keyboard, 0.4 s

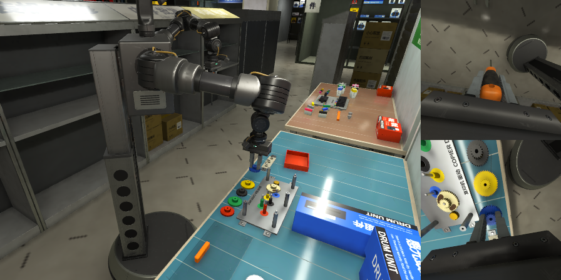R 205 594 937, 0 100 -1, -86 0 51, 21. L 19 371 1525, 0 100 0, -53 0 -85, 33. Base. Camera 661, 1 45 89, 100 -2 0

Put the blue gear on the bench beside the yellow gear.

R> f36 w1 x21 L> x31
